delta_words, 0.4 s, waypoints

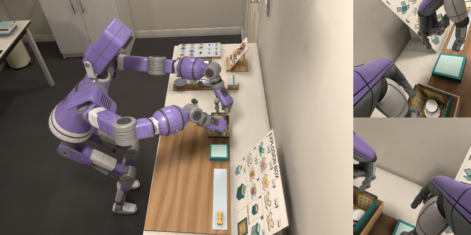R 86 1123 1005, 3 97 25, 99 0 -11, 30, tips 15 17 124, 15 81 126, 6 44 75, -10 40 66. L 112 1134 1138, -15 99 0, -69 -11 71, 12, tips 15 -27 124, 15 -66 126, 6 -44 74, -10 -40 67. Base. Camera 1269, -7 71 70, 100 10 0

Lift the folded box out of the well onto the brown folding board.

R close 19t501514498i501481498m500500498r500500500 L right 0 open 1t500500500i501500500m500500500r500500500 B500500500
